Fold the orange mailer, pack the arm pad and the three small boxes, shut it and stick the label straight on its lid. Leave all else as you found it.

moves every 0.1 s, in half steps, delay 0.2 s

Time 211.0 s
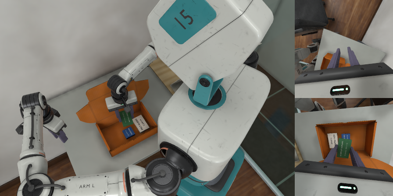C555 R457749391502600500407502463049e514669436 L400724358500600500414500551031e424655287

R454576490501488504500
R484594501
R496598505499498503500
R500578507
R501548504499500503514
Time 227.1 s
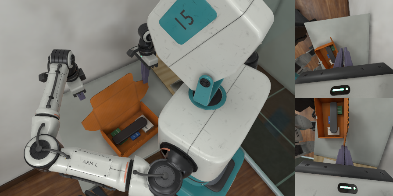C555 R487727431492598485448509585002e563665466 L418705392500599510451491587009e426648312

L493558500488500486500
L498518501496500498500
L500500500
hold
hold
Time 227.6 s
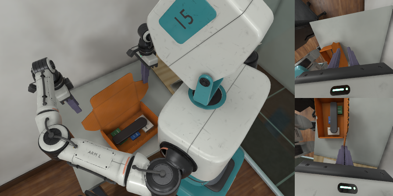C555 R487727431492598485448509585002e563665466 L413719390517599499452509587029e429654321

hold
L498500501
L497500502
hold
hold
hold
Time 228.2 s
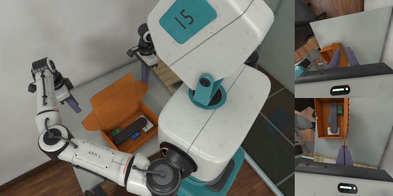C555 R487727431492598485448509585002e563665466 L413719390516599499452509587029e429654321

R503504501 L527460483512486492503
R503502501 L557424470523472484504
L574418480527472476500
L582436506527478472500e490502426
L570478527518488480496
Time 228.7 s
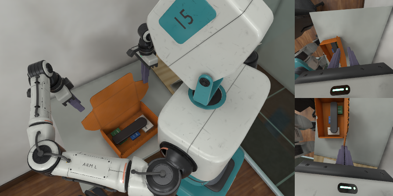C555 R487727431492598484448509585002e563665466 L423706387525595516440502580034e425653304

L555518535506496491492
L548536537
L541536535501500497466
L526522521
L509508506
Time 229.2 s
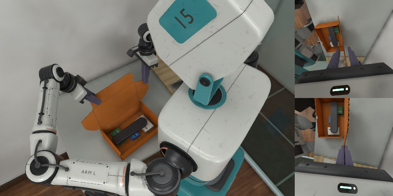C555 R487727431492598484448509585002e563665466 L439709395532591525436502576010e425657304

hold
L503504501504500502500
L505506497522500518500
L509508492541498535500
L511510488548498542500e502510390
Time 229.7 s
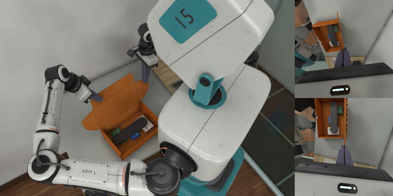C555 R487727431492598484448510585002e563665466 L440709396527591531436492577002e424658300

L509512489550498544500
L509514492547498540500
L507514493545498537500
L505516494541500535500
L507514495539500532500e532566444
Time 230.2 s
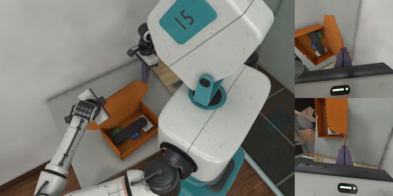C555 R487727431492598484448509585002e563665466 L443711392493570571450436559002e428664272

L505514497535500529500e536572453
L503514498534500528500e536560461
L502512499530500526500e536554468
L502510499528500522500e538554474
L501510502528498522500e538556481
